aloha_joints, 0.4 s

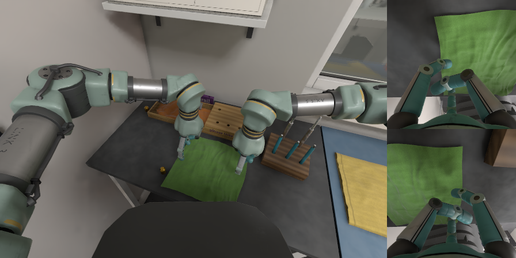R joints 92 40 -105 119 -124 92 18, 425 -171 55, 1 -1 -100, -82 -57 0, 35, tips 0 28 102, 7 4 146, -36 21 146. L joints 91 12 -103 90 -117 92 -34, 500 8 54, 1 0 -100, 10 -100 0, 51, tips 0 -29 102, 7 -4 147, -56 -32 147. Torso joints 290. Base. Head -1 47. Camera 106 -2 565, 68 -1 -74, -1 -100 0
[1.588, 0.217, -1.798, 1.572, -2.049, 1.602, -0.593, 0.36, 0.000, -0.029, 0.102, 0.007, -0.004, 0.147, -0.056, -0.032, 0.147, 1.612, 0.695, -1.841, 2.077, -2.158, 1.610, 0.309, 0.25, 0.000, 0.028, 0.102, 0.007, 0.004, 0.146, -0.036, 0.021, 0.146, 0.290, 0.000, 0.000, 0.000, -0.013, 0.824]

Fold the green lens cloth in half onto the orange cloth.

[1.588, 0.217, -1.798, 1.572, -2.049, 1.602, -0.593, 0.41, 0.000, -0.028, 0.102, 0.006, -0.004, 0.147, -0.065, -0.037, 0.147, 1.611, 0.694, -1.841, 2.075, -2.157, 1.610, 0.308, 0.25, 0.000, 0.028, 0.102, 0.007, 0.004, 0.147, -0.036, 0.021, 0.146, 0.290, 0.000, 0.000, 0.000, -0.013, 0.824]
